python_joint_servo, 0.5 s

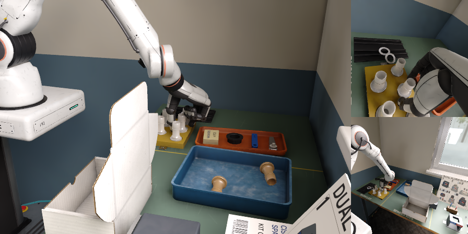R joints -5 28 117 59 45 -116, 550 195 40, -16 15 -98, 59 80 3, 32, tips 22 28 176, 22 100 178, 9 63 98, -14 58 88, -31 55 81. Torso joints 449. Base. Camera 866 -813 478, -30 88 -36, 95 33 0
arm.servo_j([-0.079, 0.495, 2.038, 1.025, 0.778, -2.016])
arm.gripper.move(0.032)
arm.move_thumb(0.022, 0.028, 0.176)
arm.move_index(0.022, 0.100, 0.178)
arm.move_middle(0.009, 0.063, 0.098)
arm.move_ring(-0.014, 0.058, 0.088)
arm.move_little(-0.031, 0.055, 0.081)
torso.move(0.449)
base.move(0.000, 0.000, 0.000)

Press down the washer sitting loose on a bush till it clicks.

arm.servo_j([-0.075, 0.480, 2.054, 1.027, 0.782, -2.023])
arm.gripper.move(0.029)
arm.move_thumb(0.021, 0.031, 0.176)
arm.move_index(0.021, 0.101, 0.178)
arm.move_middle(0.009, 0.062, 0.104)
arm.move_ring(-0.014, 0.058, 0.092)
arm.move_little(-0.030, 0.056, 0.085)
